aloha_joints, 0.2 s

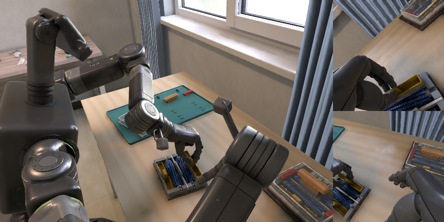R joints 101 87 -60 108 -62 80 -147, 445 -331 165, -32 54 -78, 95 15 -28, 96, tips 15 -12 123, 21 106 124, 4 106 125, -13 107 122, -28 104 102. L joints 121 -6 -96 105 58 -92 107, 463 -148 56, 11 -1 -99, -99 10 -11, 3, tips 15 -38 124, 24 -56 125, 7 -56 125, -10 -43 56, -22 -42 51. Torso joints 90. Base. Camera 199 -673 600, 30 79 -53, 91 -41 -9
[2.105, -0.104, -1.670, 1.833, 1.006, -1.613, 1.866, 0.03, 0.015, -0.038, 0.124, 0.024, -0.056, 0.125, 0.007, -0.056, 0.125, -0.010, -0.043, 0.056, -0.022, -0.042, 0.051, 1.764, 1.517, -1.041, 1.890, -1.082, 1.403, -2.573, 1.00, 0.015, -0.012, 0.123, 0.021, 0.106, 0.124, 0.004, 0.106, 0.125, -0.013, 0.107, 0.122, -0.028, 0.104, 0.102, 0.090, 0.000, 0.000, 0.000]

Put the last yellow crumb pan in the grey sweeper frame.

[2.055, -0.103, -1.662, 1.828, 0.962, -1.634, 1.849, 0.00, 0.017, -0.053, 0.119, 0.022, -0.048, 0.123, 0.006, -0.049, 0.122, -0.011, -0.042, 0.057, -0.021, -0.042, 0.051, 1.763, 1.517, -1.043, 1.889, -1.083, 1.402, -2.574, 1.00, 0.015, -0.012, 0.123, 0.021, 0.106, 0.124, 0.004, 0.106, 0.125, -0.013, 0.107, 0.122, -0.028, 0.104, 0.102, 0.091, 0.000, 0.000, 0.000]
